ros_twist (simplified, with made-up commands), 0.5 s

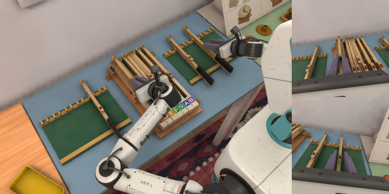R 564 -334 929, 81 -6 -58, -7 -100 0, 30. L 595 76 966, 81 -6 -58, -7 -100 1, 13. Base. Camera 72 448 1870, 41 -33 -85, -63 -78 0

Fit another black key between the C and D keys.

right_twist: {linear: {x: 0.002, y: -0.001, z: -0.020}, angular: {x: 0.00, y: 0.00, z: 0.00}}
right_gripper: {position: 0.030}
left_twist: {linear: {x: 0.000, y: 0.000, z: -0.026}, angular: {x: 0.00, y: 0.00, z: 0.00}}
left_gripper: {position: 0.000}
cmd_vel: {linear: {x: 0.000, y: 0.000}, angular: {z: 0.000}}
